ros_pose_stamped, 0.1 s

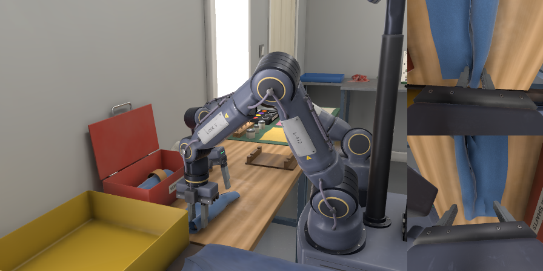R 438 119 68, -22 0 -98, 98 0 -22, 85. L 414 272 23, 0 0 -100, -100 0 0, 27. Camera -61 1113 560, 45 -85 -28, -89 -46 -4
right_pose: {position: {x: 0.4377, y: 0.1193, z: 0.0678}, orientation: {x: -0.703, y: -0.703, z: 0.077, w: 0.077}}
right_gripper: {position: 0.0853}
left_pose: {position: {x: 0.4142, y: 0.2716, z: 0.0230}, orientation: {x: -0.708, y: 0.707, z: 0.000, w: 0.001}}
left_gripper: {position: 0.0267}

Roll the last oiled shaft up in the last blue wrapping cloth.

right_pose: {position: {x: 0.4364, y: 0.1051, z: 0.0683}, orientation: {x: -0.706, y: -0.706, z: 0.040, w: 0.041}}
right_gripper: {position: 0.0923}
left_pose: {position: {x: 0.4143, y: 0.2715, z: 0.0230}, orientation: {x: -0.708, y: 0.707, z: 0.000, w: 0.000}}
